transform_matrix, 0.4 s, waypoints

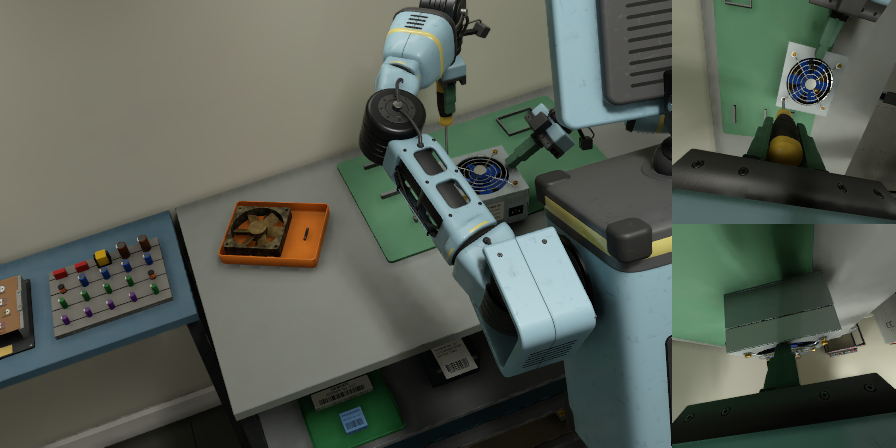R 554 22 113, 2 80 -59, -100 2 0, 0. L 612 144 268, 0 -1 -100, -100 3 0, 31. Base. Camera -572 575 1235, 69 -10 -71, -26 -96 -13
right matrix: -0.014 -1.000 0.019 0.554 -0.593 0.024 0.805 0.022 -0.805 0.000 -0.593 0.113; gripper: 0.000
left matrix: -0.031 -1.000 0.001 0.612 -0.999 0.031 -0.011 0.144 0.010 -0.001 -1.000 0.268; gripper: 0.031
base: 0.000 0.000 0.000

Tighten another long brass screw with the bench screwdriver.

right matrix: -0.019 -1.000 0.014 0.553 -0.605 0.023 0.796 0.022 -0.796 0.007 -0.605 0.105
left matrix: 0.800 -0.600 0.006 0.616 -0.600 -0.800 -0.006 0.146 0.009 0.001 -1.000 0.268; gripper: 0.000
